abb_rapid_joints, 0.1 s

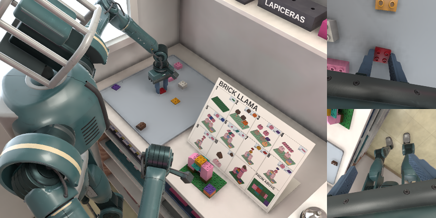R joints 50 38 -59 132 -106 97 -95, 298 -77 214, -7 26 -96, -5 -96 -26, 110. L joints 56 87 -102 86 -89 44 -55, 288 563 19, 0 1 -100, -81 -58 -1, 31. Torso joints 491. Base. Camera 347 -661 1120, -3 70 -71, 100 3 -1
T_ROB_R: MoveAbsJ [49.8,38.1,-59.4,132.1,-105.8,97.5,-94.9], vmax, fine, tool0;
T_ROB_R: g_MoveTo 110.0;
T_ROB_L: MoveAbsJ [56.1,86.8,-101.9,86.1,-89.2,44.0,-54.9], vmax, fine, tool0;
T_ROB_L: g_MoveTo 30.7;
Set_torso [490.5];
Set_base [0.0,0.0,0.0];

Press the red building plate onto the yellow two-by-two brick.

T_ROB_L: MoveAbsJ [56.4,87.4,-101.6,86.7,-89.4,44.6,-54.8], vmax, fine, tool0;
T_ROB_L: g_MoveTo 0.3;
Set_base [-0.2,-0.1,0.0];
